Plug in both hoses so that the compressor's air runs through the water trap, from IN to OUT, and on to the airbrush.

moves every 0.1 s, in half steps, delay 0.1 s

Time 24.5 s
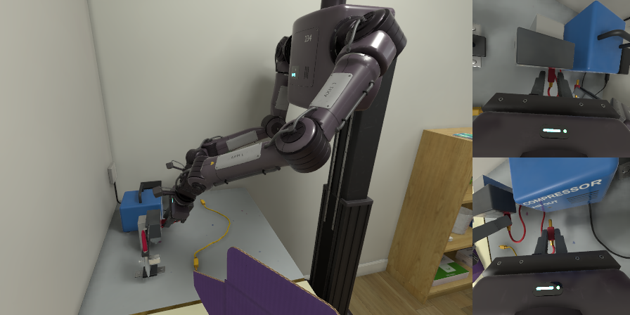C520 R445634456469583453478542588013e542562509 L442628429449582527478458588024e536541372

L522460494498502502500
L516434494496506506476
L496422504496508510500
L472424518494508512500e480478492
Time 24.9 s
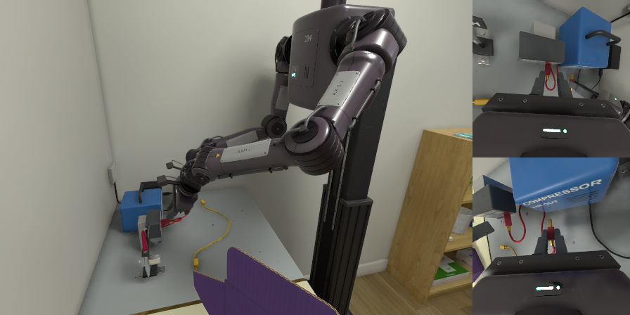C520 R445634456469583453478542588013e542562509 L445618429447581527482459589024e539539365

L450434530492508514500e462480516
L436448538492508516500e456484532
L430464544494510516500
L426474546496510516500
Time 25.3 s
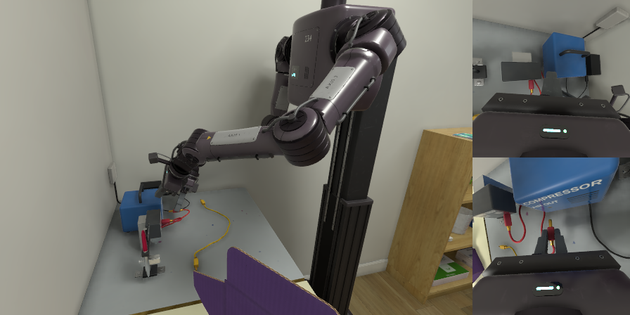C520 R444634456469583453478542588013e542562509 L433605435440576526492462592000e533535366

L424484546496508516500
L426496546496508516500
L430510546496508516500
L438526542498506516500
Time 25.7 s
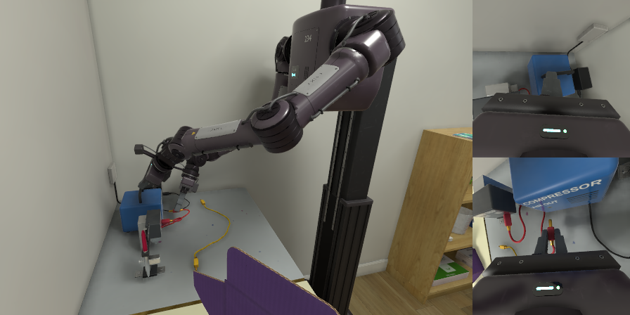C520 R445634456469583453478542588013e542562509 L416603445434570528503465594000e523533380

L458532532498506514500
L482530516498504510500
L502522504500502506500
L514516500
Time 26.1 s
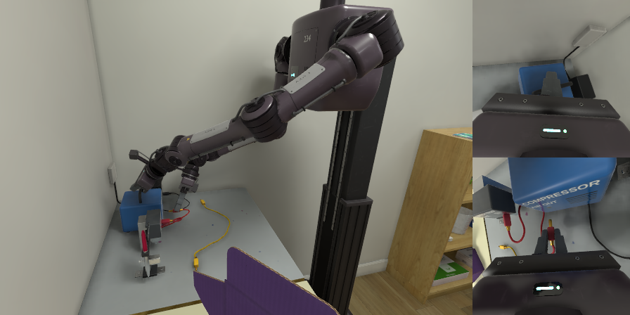C520 R444634456469583453478542588013e542562509 L407609452430564530509467594000e518532398

L514508498
hold
hold
R500498500
R496498498
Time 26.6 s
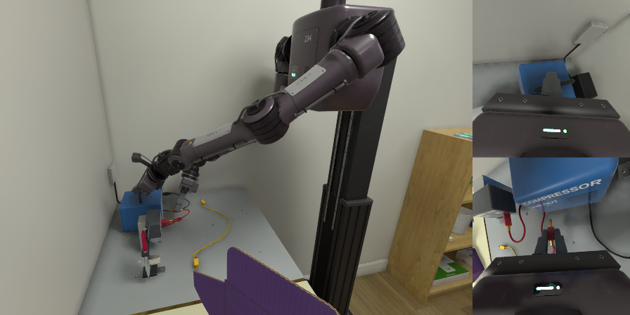C520 R445634456469583453478542588013e542562509 L408611452429563530510466594000e519534399

R488498498500498500500
R484498496
R484498496
R484498494
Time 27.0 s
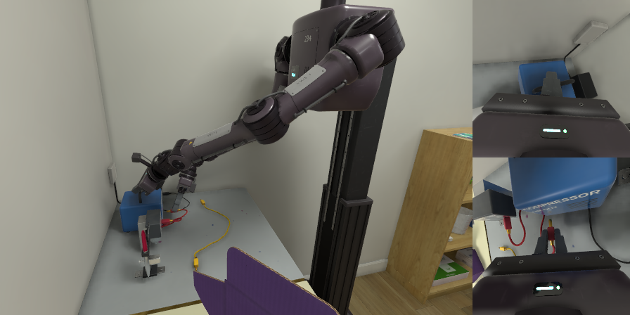C520 R442635456470583452477542588013e539561508 L408611452429563530510467594000e519534399

R484498494
R482498494
R480498494 L508502500
R476494494500500502500 L512510502
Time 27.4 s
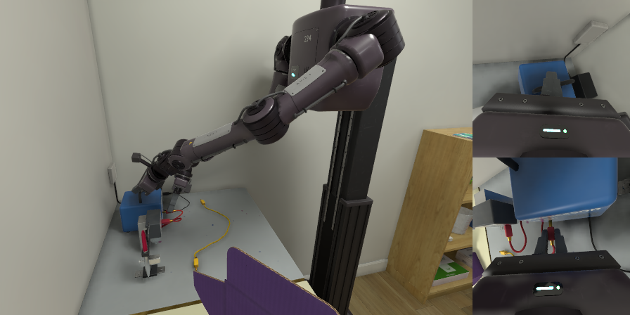C520 R438635454470583452477542588013e534560507 L408611452429563530510467594000e519534399

R472492494498502504500 L518518504
R470490494498502506500 L524524504
R468490494 L528530506
R468488494498504508500 L530534506
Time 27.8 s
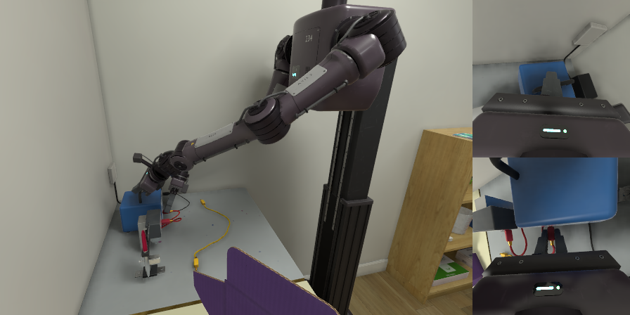C520 R435635454471583452476542588013e530558506 L408611452427561530510466594000e520534400

R462486494 L534538508
R460486494 L534540508
L536542508
hold
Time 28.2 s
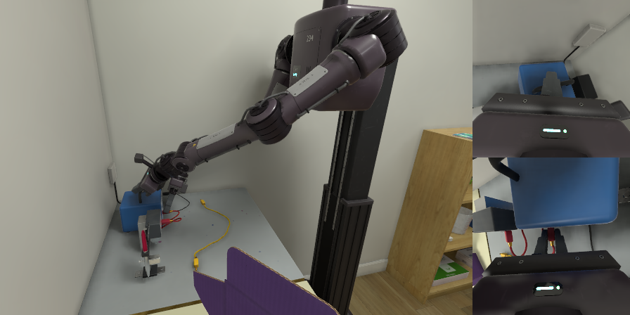C520 R435635454472583452477542588014e528558506 L408611452425560529510466594000e520535400

R466486496 L534540508
R478488496 L526530506
R490492498498504506500 L518518504
R504496500498502504500 L510508500
